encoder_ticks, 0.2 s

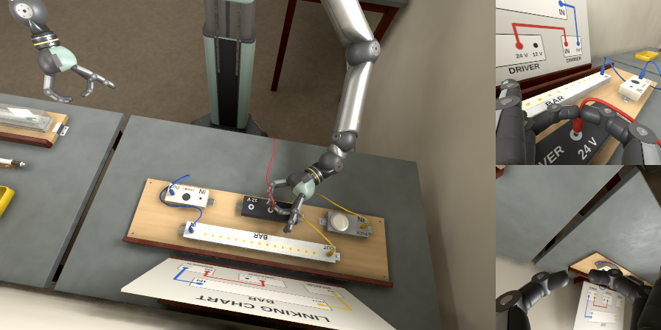R joints 90 91 -101 126 -48 -5 -15, 477 -347 1064, 44 31 -84, -69 72 -10, 22, tips 0 -21 129, 23 103 129, 0 19 131, -23 103 129. L joints 21 47 -39 69 -16 34 131, 663 274 949, 69 -70 -17, -71 -71 3, 0, tips 0 12 129, 23 -84 143, 0 -6 131, -23 -78 145. Torso joints 863. Base. Camera 937 195 1722, -46 -2 -89, -16 99 6
3077,3082,894,3476,1502,1994,1880,22,0,-21,129,23,103,129,0,19,131,-23,103,129,2289,2582,1599,2838,1871,2431,3540,0,0,12,129,23,-84,143,0,-6,131,-23,-78,145,863,0,0,2048

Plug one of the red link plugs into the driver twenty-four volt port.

3077,3082,894,3476,1502,1994,1880,23,0,-21,129,23,103,129,0,19,131,-23,102,129,2291,2579,1598,2829,1870,2442,3538,0,0,0,122,23,-89,140,0,11,119,-23,-78,145,863,0,0,2048
